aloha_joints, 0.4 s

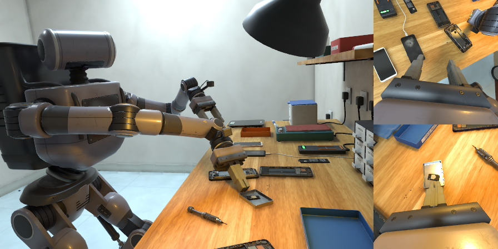R joints 87 -9 -112 38 56 -85 -74, 649 -126 23, 47 -59 -65, -78 -63 0, 2. L joints 58 49 -41 114 -113 79 17, 513 197 144, 55 -38 -74, -56 -83 0, 60. Torso joints 225. Camera 729 -835 339, -30 94 -18, 95 29 -9
[1.017, 0.855, -0.712, 1.996, -1.980, 1.386, 0.303, 0.64, 1.517, -0.150, -1.959, 0.669, 0.986, -1.479, -1.289, 0.02, 0.225]

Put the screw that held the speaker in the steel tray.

[1.017, 0.856, -0.712, 1.995, -1.980, 1.385, 0.303, 0.64, 1.542, -0.104, -1.946, 0.695, 0.984, -1.447, -1.343, 0.05, 0.225]
